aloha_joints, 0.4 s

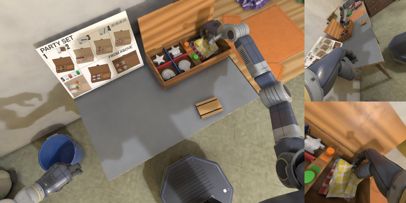R joints 33 73 -52 38 54 -52 -6, 753 -367 91, 16 0 -99, 99 1 16, 0, tips 16 41 122, 23 57 124, 6 56 123, -10 43 56, -22 42 51. L joints 79 79 -61 61 113 -108 -81, 416 464 174, 5 -13 -99, -30 94 -13, 29, tips 14 -25 124, 24 -69 125, 7 -69 125, -10 -40 66, -21 -39 59. Torso joints 484. Base. Camera 303 173 946, 29 -14 -95, -47 -88 -1
[1.374, 1.382, -1.060, 1.067, 1.964, -1.883, -1.415, 0.30, 0.014, -0.025, 0.124, 0.024, -0.069, 0.125, 0.007, -0.069, 0.125, -0.010, -0.040, 0.066, -0.021, -0.039, 0.059, 0.576, 1.279, -0.904, 0.657, 0.935, -0.900, -0.106, 0.00, 0.016, 0.041, 0.122, 0.023, 0.057, 0.124, 0.006, 0.056, 0.123, -0.010, 0.043, 0.056, -0.022, 0.042, 0.051, 0.484, 0.000, 0.000, 0.000]

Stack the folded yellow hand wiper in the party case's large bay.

[1.374, 1.382, -1.060, 1.067, 1.963, -1.882, -1.416, 0.30, 0.015, -0.025, 0.124, 0.024, -0.069, 0.125, 0.007, -0.068, 0.125, -0.010, -0.040, 0.066, -0.021, -0.039, 0.059, 0.596, 1.177, -0.899, 0.703, 0.886, -0.716, -0.099, 0.00, 0.017, 0.046, 0.120, 0.022, 0.054, 0.123, 0.006, 0.054, 0.122, -0.010, 0.043, 0.056, -0.021, 0.041, 0.051, 0.484, 0.000, 0.000, 0.000]
